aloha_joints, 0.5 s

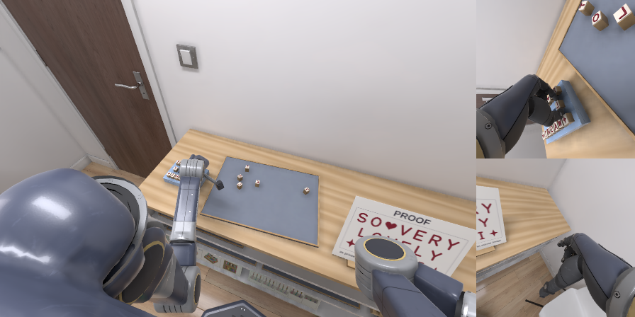R joints -13 59 71 127 -43 -99 -45, 334 -444 257, 0 0 -100, 68 -73 0, 72, tips 15 -12 123, 15 106 124, 6 44 75, -10 40 66, -22 39 60. L joints 11 7 21 95 -12 -58 -28, 440 463 49, -10 44 -89, -98 -21 0, 10, tips 15 -29 124, 16 -64 125, 6 -45 65, -10 -41 57, -22 -41 52. Torso joints 640. Base. Head 32 47. Camera 101 43 700, 58 36 -73, 53 -85 0
[0.186, 0.124, 0.370, 1.664, -0.201, -1.017, -0.484, 0.11, 0.015, -0.029, 0.124, 0.016, -0.064, 0.125, 0.006, -0.045, 0.065, -0.010, -0.041, 0.057, -0.022, -0.041, 0.052, -0.231, 1.023, 1.237, 2.222, -0.742, -1.724, -0.793, 0.75, 0.015, -0.012, 0.123, 0.015, 0.106, 0.124, 0.006, 0.044, 0.075, -0.010, 0.040, 0.066, -0.022, 0.039, 0.060, 0.640, 0.000, 0.000, 0.000, 0.560, 0.821]

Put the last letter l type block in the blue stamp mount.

[0.185, 0.138, 0.367, 1.697, -0.202, -1.063, -0.492, 0.12, 0.015, -0.028, 0.124, 0.015, -0.065, 0.125, 0.006, -0.045, 0.067, -0.010, -0.041, 0.059, -0.022, -0.040, 0.054, -0.230, 1.023, 1.237, 2.222, -0.742, -1.724, -0.793, 0.75, 0.015, -0.012, 0.123, 0.016, 0.106, 0.124, 0.006, 0.044, 0.075, -0.010, 0.041, 0.067, -0.021, 0.040, 0.061, 0.640, 0.000, 0.000, 0.000, 0.559, 0.821]
